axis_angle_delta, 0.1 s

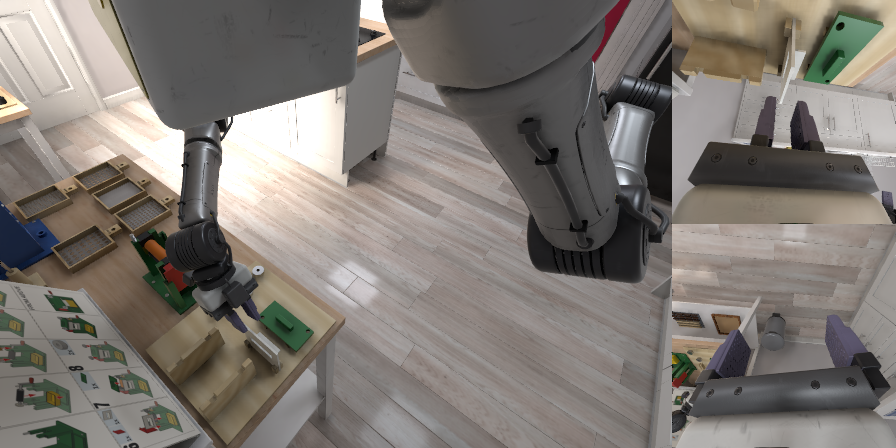R 575 -235 314, 3 7 -100, 52 -85 -4, 94. L -66 -46 132, 14 -45 -88, 96 29 1, 22. Base. Camera -111 -393 721, 41 56 -72, 82 -57 3

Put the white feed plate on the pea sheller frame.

right position: 0.0 0.0 0.0
left position: 0.5 -1.2 -2.0; rotation: -0.22 0.97 0.11 0.1
